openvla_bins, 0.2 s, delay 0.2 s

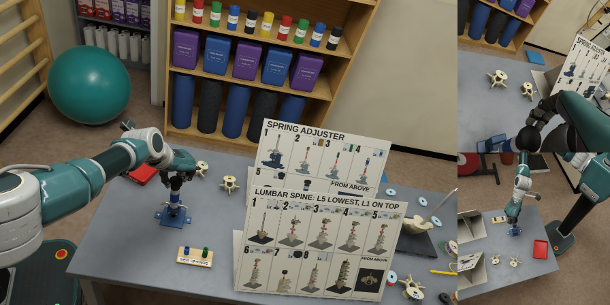R -146 75 874, -15 72 68, 73 -38 56, 32, tips 14 22 124, 24 69 126, 5 70 125, -10 43 56, -22 41 51. Base. Camera 846, 16 -72 -67

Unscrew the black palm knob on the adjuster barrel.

129 128 128 116 185 182 119 128 124 128 128 133 128 128 133 128 128 128 131 128 126 130 128 128 128
